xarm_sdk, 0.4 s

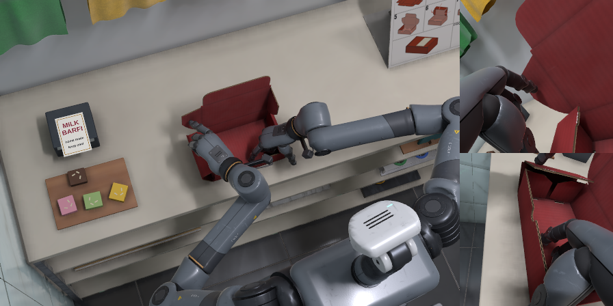R 456 -44 20, -25 2 -97, 59 80 -14, 71, tips 16 -12 122, 29 106 123, 6 44 75, -13 39 66. L 542 136 116, 48 16 -86, -81 -29 -51, 74, tips 4 15 117, 29 -108 123, 6 -44 75, -13 -40 66. Base. Camera -20 435 1779, 29 -20 -94, -42 -90 6
right.set_servo_cartesian([455.7, -44.3, 20.5, -171.9, -12.2, 142.0])
right.set_gripper_position(629)
right.move_thumb(16.3, -12.4, 121.8)
right.move_index(29.1, 106.3, 123.0)
right.move_middle(5.6, 44.1, 75.0)
right.move_ring(-13.0, 38.7, 66.3)
left.set_servo_cartesian([542.0, 135.7, 116.4, -149.7, -0.7, -70.9])
left.set_gripper_position(656)
left.move_thumb(3.5, 15.0, 117.4)
left.move_index(29.2, -107.7, 122.8)
left.move_middle(5.6, -43.5, 75.1)
left.move_ring(-13.1, -40.4, 66.4)
base.move(0.0, 0.0, 0.0)

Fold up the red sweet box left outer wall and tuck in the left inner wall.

right.set_servo_cartesian([449.7, -50.8, -2.7, -165.6, -12.1, 140.8])
right.set_gripper_position(504)
right.move_thumb(16.1, -12.1, 122.1)
right.move_index(27.5, 90.3, 126.6)
right.move_middle(5.6, 44.0, 74.2)
right.move_ring(-13.2, 39.1, 66.6)
left.set_servo_cartesian([546.7, 142.3, 113.2, -151.3, -3.1, -73.7])
left.set_gripper_position(634)
left.move_thumb(17.0, 13.1, 121.8)
left.move_index(29.3, -106.3, 123.4)
left.move_middle(5.6, -43.6, 75.4)
left.move_ring(-13.3, -40.8, 66.7)
